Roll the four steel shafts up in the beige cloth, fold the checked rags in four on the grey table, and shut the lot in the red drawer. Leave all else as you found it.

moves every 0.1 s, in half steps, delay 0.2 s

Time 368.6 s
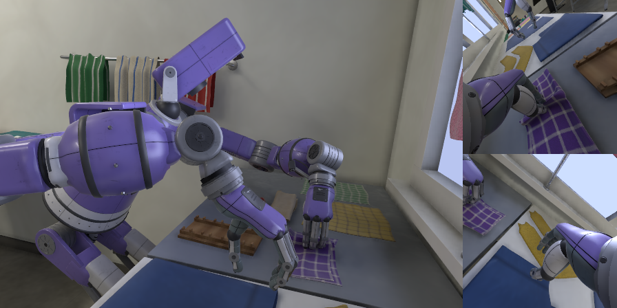C513 R520573355500600500596500472045t515517624i521577625m504577625r487578621e424536345 L558590414500600500528500596000t515464625i521449626m505449626r487453621e539558502

L506450500
L510450501
L514450503
L517452503
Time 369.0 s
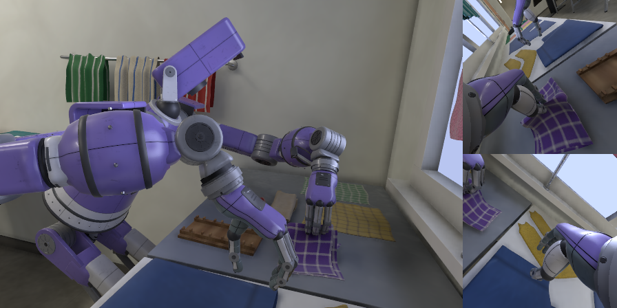C513 R520573355500600500596500472045t515517624i521577625m504577625r487578621e424536345 L559580414500600500528500596000t515464625i522449626m505449626r487453621e540553501

L521452501
L526454502501500499500
L530458504
L534464505501498499500
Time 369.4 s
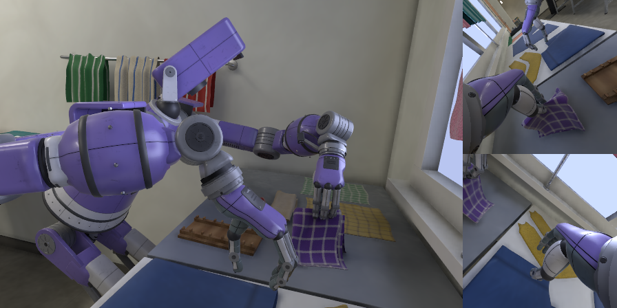C513 R520573355500600500596500472045t515517624i521577625m504577625r487578621e424536345 L563570415500600500528500596000t515464625i522449626m505449626r487453621e540546498

L540472505503498500500
L543480505504498499500
L540486505
L535488506501496499500
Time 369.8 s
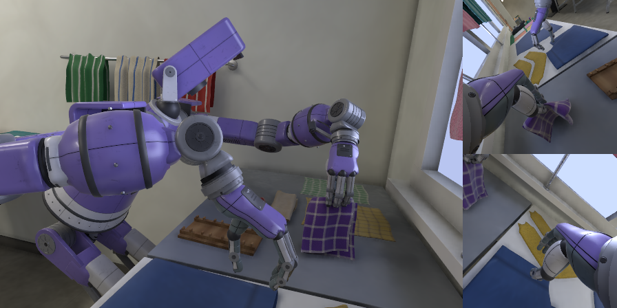C513 R520573355500600500596500472045t515517624i521577625m504577625r487578621e424536345 L571564416500600502527498596000t515464625i522449626m505449626r487453621e539539493

L528490505501496499500
L523492502
L516496501
L510498501503498500500e496480493
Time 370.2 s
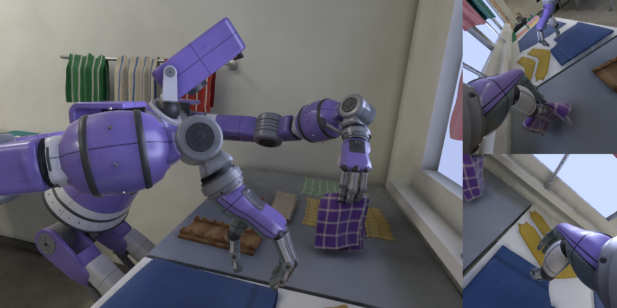C513 R520573355500600500596500472045t515517624i521577625m504577625r487578621e424536345 L577562417501600502525497597000t515464625i522449626m505449626r487453621e538534489

Le499486496
L503498500501500499500
hold
hold
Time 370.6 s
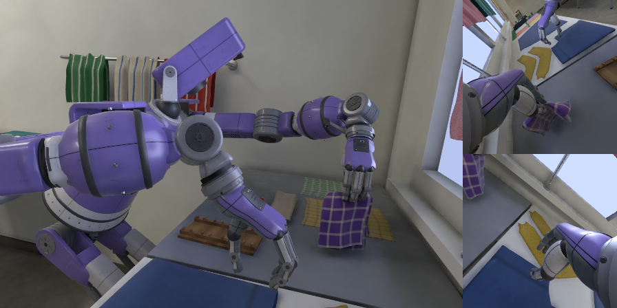C513 R520573355500600500596500472045t515517624i521577625m504577625r487578621e424536345 L578562417501600504525496597000t515464625i522449626m505449626r487453621e537532487

hold
hold
hold
hold
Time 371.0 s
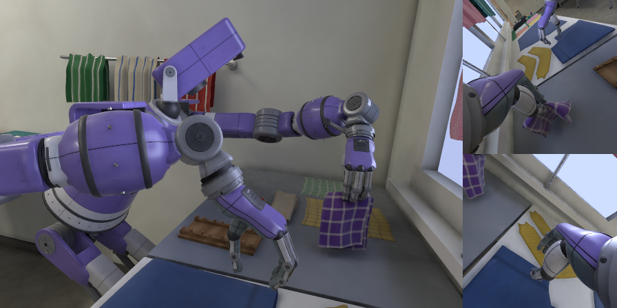C513 R520573355500600500596500472045t515517624i521577625m504577625r487578621e424536345 L578562417501600504525496597000t515464625i522449626m505449626r487453621e537532487

hold
hold
hold
hold
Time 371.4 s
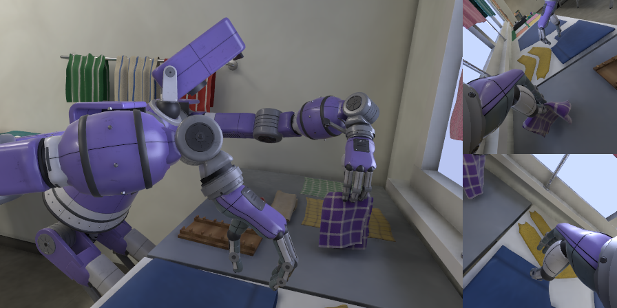C513 R520573355500600500596500472045t515517624i521577625m504577625r487578621e424536345 L578562417501600504525496597000t515464625i522449626m505449626r487453621e537532487

hold
hold
hold
hold
hold
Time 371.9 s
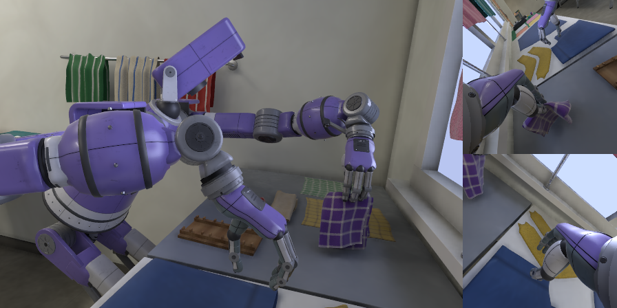C513 R520573355500600500596500472045t515517624i521577625m504577625r487578621e424536345 L578562417501600504525496597000t515464625i522449626m505449626r487453621e537532487

hold
L499504499
L497508497500502500500
L494512494500504500500
L491516492500506500500e500500500
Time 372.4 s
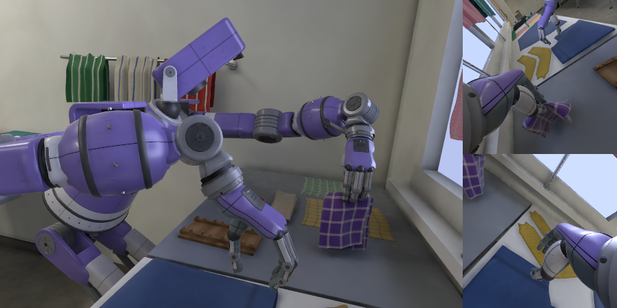C513 R520573355500600500596500472045t515517624i521577625m504577625r487578621e424536345 L578563417501600504525496597000t515464625i522449626m505449626r487453621e537532487

L488522489500508500500
L487528487500510500500e499502496
L483532483499512501500e497506494
L483532483500510500500e498506493
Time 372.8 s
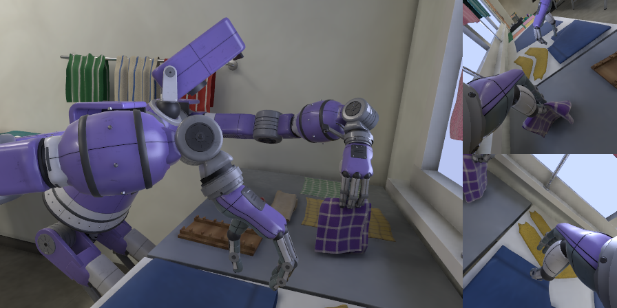C513 R520573355500600500596500472045t515517624i521577625m504577625r487578621e424536345 L576567414501600504531496595000t515464625i522449626m505449626r487453621e537533487

L480534481500508500500e500508492
L478532479503508500500e494504492
L477528478e496500493
L476526476504502499500e494500494
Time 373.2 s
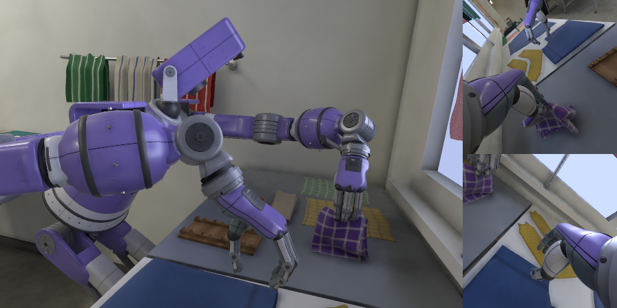C513 R520573355500600500596500472045t515517624i521577625m504577625r487578621e424536345 L572574410502600504537496593000t515464625i522449626m505449626r487453621e537534485

L476526476e497504492
L474528475504500499500
L476526476504500499500
L474524475503500497500
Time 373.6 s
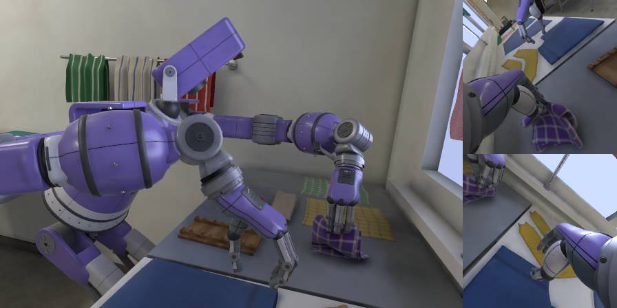C513 R520573355500600500596500472045t515517624i521577625m504577625r487578621e424536345 L567579406502600507537493592000t515464625i522449626m505449626r487453621e536535483

L473524474504500499500
L473524474506500497500
L473522474508500497500
L471520472508500497500
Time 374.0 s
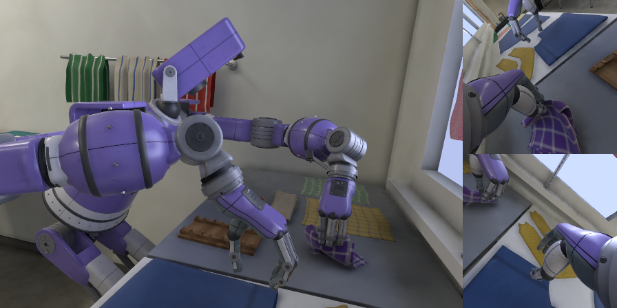C513 R520573355500600500596500472045t515517624i521577625m504577625r487578621e424536345 L561584401504599510537489592000t515464625i522449626m505449626r487453621e534537479

L473518471508500497500
L473518471508500494500
L473516474508500494500
L474516475508500497500
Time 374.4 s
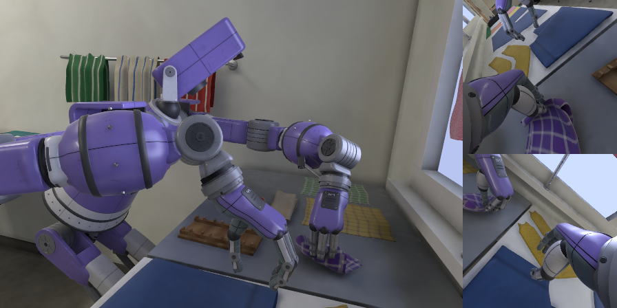C513 R520573355500600500596500472045t515517624i521577625m504577625r487578621e424536345 L556588395507598516537482591000t515464625i522449626m505449626r487453621e530538473

L478514479507500498500
L483510483506500497500
L488506489
L494504492501500499500
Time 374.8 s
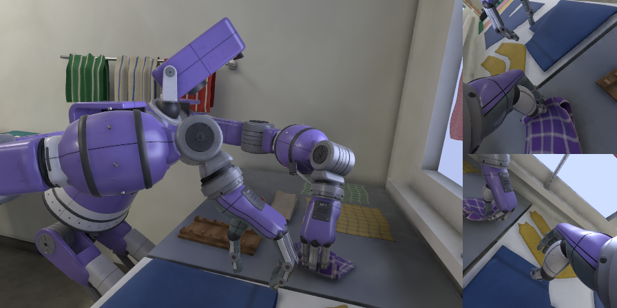C513 R520573355500600500596500472045t515517624i521577625m504577625r487578621e424536345 L551591391509597521537477590000t515464625i522449626m505449626r487453621e526538467

hold
L497500497
hold
L500500500
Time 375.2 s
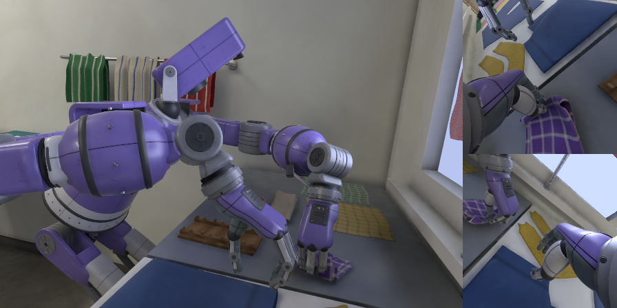C513 R520573355500600500596500472045t515517624i521577625m504577625r487578621e424536345 L550592390509597522536476590000t515464625i522449626m505449626r487453621e525538465

Li497518492m500509495
Lt502478491i498509496m499501497r499494501
Lt500500498i499491500m499487500r499484501
Lt500516500i500480501m499481501r499474502
Lt500521500i500478499m500485500r500482500
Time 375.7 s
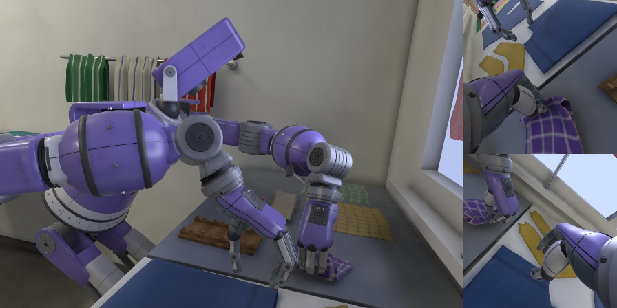C513 R520573355500600500596500472045t515517624i521577625m504577625r487578621e424536345 L550592390509597522536476590001t515462624i521447626m504445625r487446622e525538465

Lt500517500i500483499m500487500r502492499
Lt500506499i499493499r501495498
Lt500501500m500496500
Lr500497500
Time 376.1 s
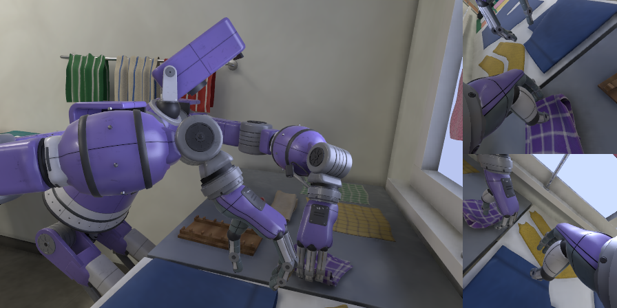C513 R520573355500600500596500472045t515517624i521577625m504577625r487578621e424536345 L550592390509597522536476590040t515481624i521425625m504426625r488428622e525538465

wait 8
L499500499
L499500496499500501500
L498498493496500501500
L497494492494500503500
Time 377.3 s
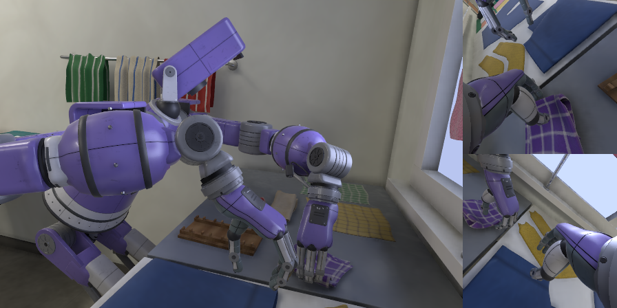C513 R520573355500600500596500472045t515517624i521577625m504577625r487578621e424536345 L550592390509597522536476590041t515481624i521425625m504426625r488425622e525538465

L497488494492498503500
L497480494492496503500
L499476496492494503500
L499474496494494503500
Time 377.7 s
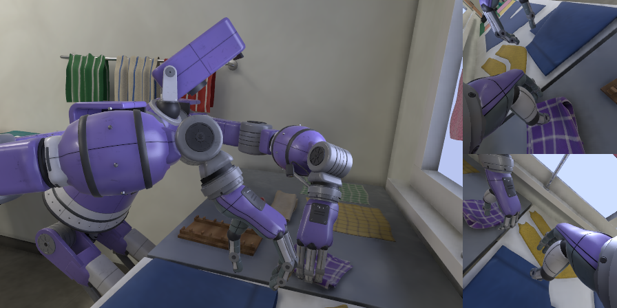C513 R520573355500600500596500472045t515517624i521577625m504577625r487578621e424536345 L549590388507598517536481591041t515481624i521425625m504426625r488425622e526538467

L499476496493494502500
L499476496492494503500
L500476497492494503500
L497476497493494504500
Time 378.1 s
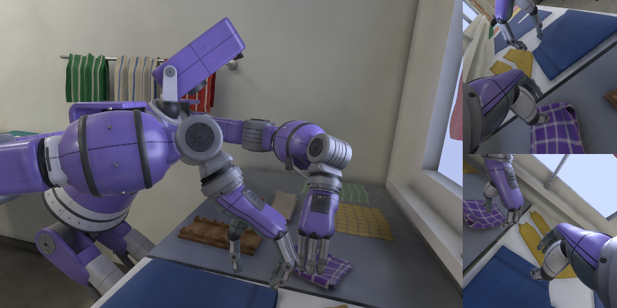C513 R520573355500600500596500472045t515517624i521577625m504577625r487578621e424536345 L549585387505599513532486594041t515481624i521425625m504426625r488425622e529536470

L499480499494494503500
L500486497496496501500
L500490497497498500500
L500492497497498500500
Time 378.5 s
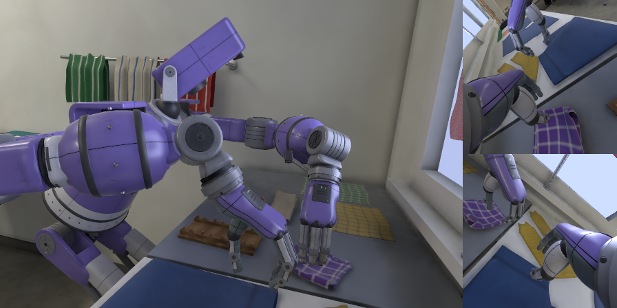C513 R520573355500600500596500472045t515517624i521577625m504577625r487578621e424536345 L549581386502600508529491595041t515481624i521425625m504426625r488425622e530535472

L500496500
hold
hold
hold
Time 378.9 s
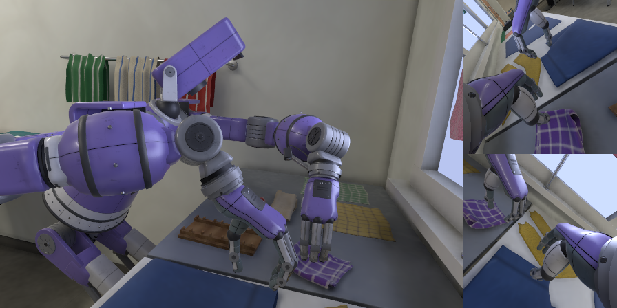C513 R520573355500600500596500472045t515517624i521577625m504577625r487578621e424536345 L549579386502600507528493596041t515481624i521425625m504426625r488425622e531535473

hold
L500500503500502500500t500502500i500498500m500497500r500497500
L502500507499504501500t500507500i500493500m500493500r500492500
L502502516499506501500m500493500r500493500
L502504521499508501500
L503504528496512501500
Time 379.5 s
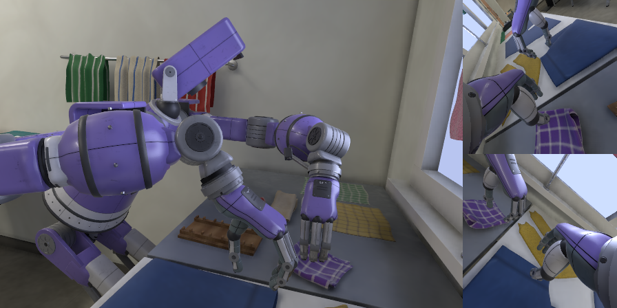C513 R520573355500600500596500472045t515517624i521577625m504577625r487578621e424536345 L549579387502600506529494595049t515485625i521421625m504421625r488420622e532536475

L503504531496514501500e517506531
L505504535496516501500e518504534
L505504535496516501500e515500537
L506508537496516504500
